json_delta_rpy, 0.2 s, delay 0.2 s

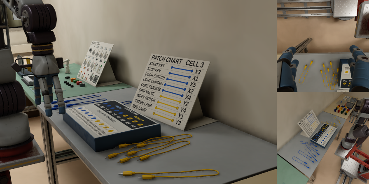R 406 -358 239, 0 0 -100, 0 100 0, 126, tips 18 -74 147, 18 74 147, -18 74 147, -18 -74 147. Base. Camera 201 -1403 510, 42 88 -23, 90 -44 -6

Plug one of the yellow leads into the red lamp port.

{"arm": {"position": {"x": -1.1, "y": 0.2, "z": -18.3}}}
